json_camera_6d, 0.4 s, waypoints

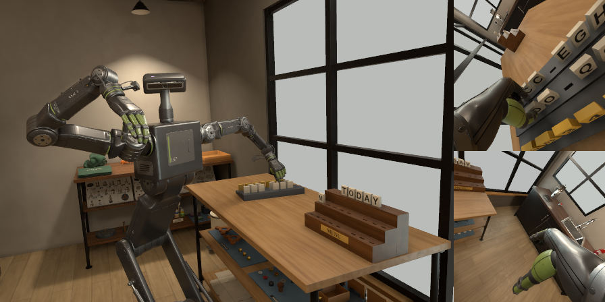R -283 -36 1015, 6 99 15, 79 5 -61, 96, tips 15 -12 123, 21 106 124, 4 106 125, -13 107 122, -28 104 102. L 319 188 2009, 30 94 14, -21 -7 97, 7, tips 15 -30 124, 16 -60 125, 6 -44 74, -10 -40 66, -22 -39 59. Base. Camera 566, -6 -99 -15
{"right": {"position": [-0.283, -0.036, 1.015], "rotation": [0.610, -0.151, 0.778, 0.790, 0.047, -0.611], "gripper": 0.096, "thumb": [0.015, -0.012, 0.123], "index": [0.021, 0.106, 0.124], "middle": [0.004, 0.106, 0.125], "ring": [-0.013, 0.107, 0.122], "little": [-0.028, 0.104, 0.102]}, "left": {"position": [0.319, 0.188, 2.009], "rotation": [-0.930, 0.321, -0.178, -0.212, -0.072, 0.975], "gripper": 0.007, "thumb": [0.015, -0.030, 0.124], "index": [0.016, -0.060, 0.125], "middle": [0.006, -0.044, 0.074], "ring": [-0.010, -0.040, 0.066], "little": [-0.022, -0.039, 0.059]}, "base": [0.000, 0.000, 0.000]}

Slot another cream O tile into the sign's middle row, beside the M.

{"right": {"position": [-0.283, -0.036, 1.015], "rotation": [0.610, -0.152, 0.777, 0.790, 0.046, -0.611], "gripper": 0.096, "thumb": [0.015, -0.012, 0.123], "index": [0.021, 0.106, 0.124], "middle": [0.004, 0.106, 0.125], "ring": [-0.013, 0.107, 0.122], "little": [-0.028, 0.104, 0.102]}, "left": {"position": [0.319, 0.188, 2.009], "rotation": [-0.930, 0.322, -0.178, -0.212, -0.073, 0.975], "gripper": 0.000, "thumb": [0.015, -0.035, 0.124], "index": [0.016, -0.054, 0.126], "middle": [0.006, -0.044, 0.074], "ring": [-0.010, -0.040, 0.066], "little": [-0.021, -0.039, 0.060]}, "base": [0.000, 0.000, 0.000]}
